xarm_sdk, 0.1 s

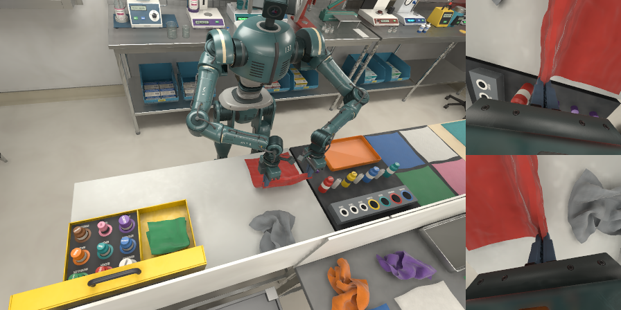R 495 -95 94, 18 0 -98, 98 -1 18, 2. L 496 123 92, 18 5 -98, -98 3 -18, 2. Base. Camera 950 -508 961, -57 28 -77, 30 94 13
right.set_servo_cartesian([495.1, -95.2, 93.8, 169.6, 0.1, 89.1])
right.set_gripper_position(18)
left.set_servo_cartesian([495.6, 123.3, 92.2, -169.7, 3.4, -91.1])
left.set_gripper_position(19)
base.move(0.0, 0.0, 0.0)

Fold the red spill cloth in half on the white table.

right.set_servo_cartesian([470.8, -95.4, 103.6, 166.7, 0.4, 89.1])
right.set_gripper_position(0)
left.set_servo_cartesian([470.9, 123.9, 102.1, -167.0, 3.5, -90.9])
left.set_gripper_position(6)
base.move(0.0, -0.2, 0.0)
